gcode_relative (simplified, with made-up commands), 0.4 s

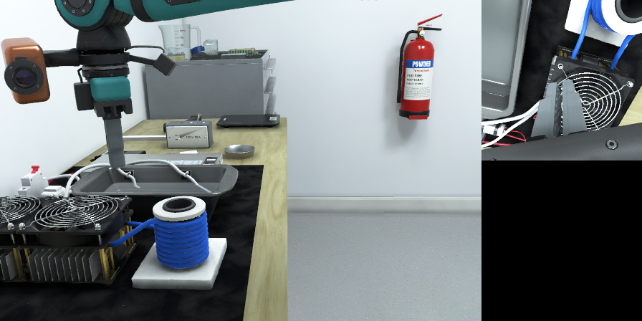R 772 532 152, 0 0 -100, -96 28 0, 4. Camera 180 766 328, 75 -59 -29, -63 -78 -4

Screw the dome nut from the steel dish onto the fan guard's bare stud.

G91 G1 X-1.2 Y-5.6 Z-28.6 A0.0 B0.0 C0.0 S0.0
